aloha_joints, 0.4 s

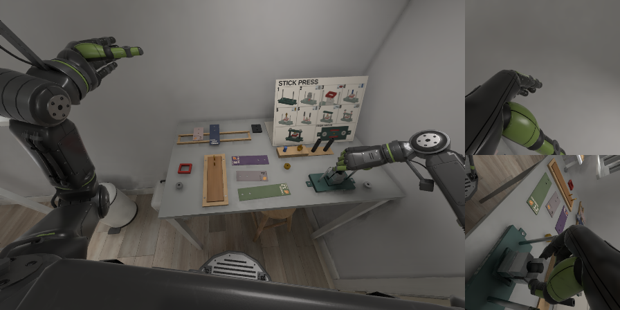R joints 28 60 -18 87 101 -84 -101, 465 -366 92, 37 7 -93, -18 98 0, 19, tips 15 22 124, 15 67 125, 7 45 62, -10 42 56, -22 41 51. L joints 38 35 9 137 25 -88 111, 492 299 457, 85 -53 -5, -53 -85 4, 96, tips 15 12 123, 21 -106 124, 4 -106 125, -13 -107 122, -28 -104 102. Torso joints 464. Base. Camera 99 7 577, 63 6 -77, 10 -100 0
[0.671, 0.613, 0.148, 2.391, 0.434, -1.536, 1.930, 1.00, 0.015, 0.012, 0.123, 0.021, -0.106, 0.124, 0.004, -0.106, 0.125, -0.013, -0.107, 0.122, -0.028, -0.104, 0.102, 0.485, 1.045, -0.309, 1.510, 1.764, -1.458, -1.761, 0.20, 0.015, 0.022, 0.124, 0.015, 0.067, 0.125, 0.007, 0.045, 0.062, -0.010, 0.042, 0.056, -0.022, 0.041, 0.051, 0.464, 0.000, 0.000, 0.000]

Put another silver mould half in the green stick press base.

[0.671, 0.614, 0.148, 2.391, 0.434, -1.536, 1.930, 1.00, 0.015, 0.012, 0.123, 0.021, -0.106, 0.124, 0.004, -0.106, 0.125, -0.013, -0.107, 0.122, -0.028, -0.104, 0.102, 0.450, 1.049, -0.299, 1.517, 1.768, -1.439, -1.787, 0.05, 0.016, 0.038, 0.120, 0.017, 0.052, 0.121, 0.007, 0.045, 0.063, -0.011, 0.042, 0.056, -0.021, 0.041, 0.051, 0.464, 0.000, 0.000, 0.000]
